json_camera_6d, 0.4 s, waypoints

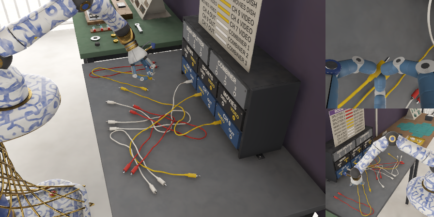R -60 -139 1454, 48 84 24, -12 34 -93, 10, tips 0 -14 132, 10 5 131, -12 7 132. Base. Camera 1628, -1 -80 -60
{"arm": {"position": [-0.060, -0.139, 1.454], "rotation": [0.870, -0.418, -0.262, -0.118, 0.338, -0.934], "gripper": 0.010, "thumb": [0.000, -0.014, 0.132], "index": [0.010, 0.005, 0.131], "middle": [-0.012, 0.007, 0.132]}, "base": [0.000, 0.000, 0.000]}

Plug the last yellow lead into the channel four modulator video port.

{"arm": {"position": [-0.055, -0.159, 1.439], "rotation": [0.820, -0.525, -0.230, -0.064, 0.315, -0.947], "gripper": 0.000, "thumb": [0.000, -0.010, 0.129], "index": [0.010, 0.005, 0.131], "middle": [-0.007, 0.000, 0.127]}, "base": [0.000, 0.000, 0.000]}
